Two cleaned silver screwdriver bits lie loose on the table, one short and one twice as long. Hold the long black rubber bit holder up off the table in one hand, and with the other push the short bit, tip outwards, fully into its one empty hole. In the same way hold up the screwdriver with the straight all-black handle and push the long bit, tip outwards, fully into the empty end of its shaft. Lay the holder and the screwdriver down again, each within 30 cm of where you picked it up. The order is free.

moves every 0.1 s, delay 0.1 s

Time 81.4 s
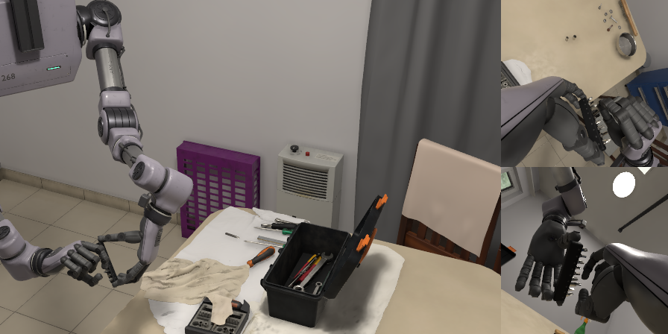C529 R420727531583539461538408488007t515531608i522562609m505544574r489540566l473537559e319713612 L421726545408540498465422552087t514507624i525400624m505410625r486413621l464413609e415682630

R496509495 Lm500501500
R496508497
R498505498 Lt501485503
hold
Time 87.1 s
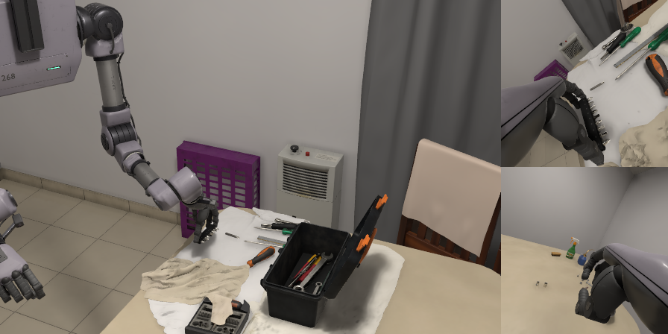C529 R390722507544587480549458424006t515531608i522561609m505544574r489540566l473537559e324710605 L467778651496600493466493406087t513507624i525400624m505410625r486413621l464413609e402717687

L499525510
L500520503501500499500
L500514501
L500508500500500500500
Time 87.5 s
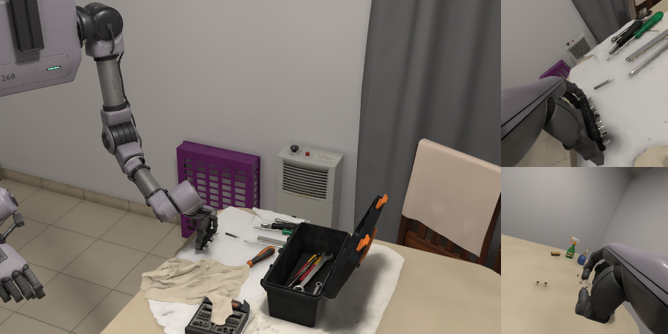C529 R391723507544587480549458424006t515531608i522561609m505544574r489540566l473537559e324710605 L467788655499600498468497405087t513507624i525400624m505410625r486413621l464413609e403717687

L500504500
hold
Lt503483503
hold
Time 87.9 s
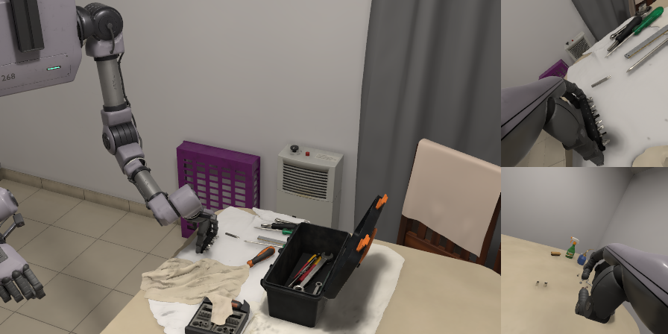C529 R391723507544587480549458424006t515531608i522561609m505544574r489540566l473537559e324710605 L467790655499600497468497405087t512507624i525400624m505410625r486413621l464413609e403717686

hold
Lt501492502i499508501
Lt499500500i500501500m500500501
Li500499500m500499500r500499500l500499500
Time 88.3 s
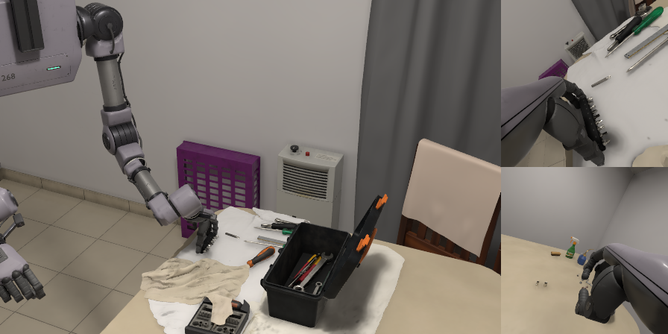C529 R391723507544587480549458424006t515531608i522561609m505544574r489540566l473537559e324710605 L467790655499600497468497405088t513508624i525400624m505411625r486413621l464413609e403717686

Lt499500500i500499500
Lt501500500i500499500m500498499r500498500l500499500
Lt501501500i500499500m500498500r500498500l500499500
Lt501505498i500497500m500494500r499494500l499496498
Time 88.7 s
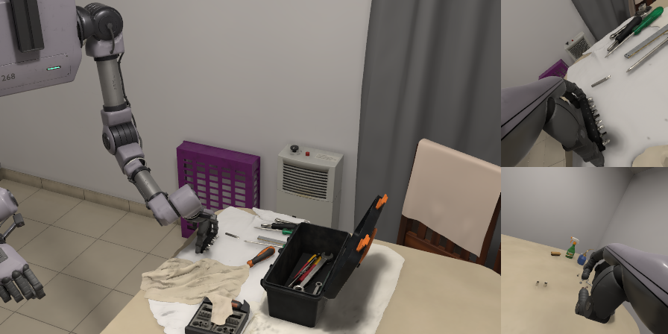C529 R391723507544587480549458424006t515531608i522561609m505544574r489540566l473537559e324710605 L467790655499600497468497405091t513509624i526397624m505409625r485411621l463412609e403717686

Lt501509496i501494499m500488500r499488500l498492497
Lt501510495i501494498m500484498r499485500l497488495
Lt502506497i500497499r499486499l497488494
Lt501501500m500493499r499491498
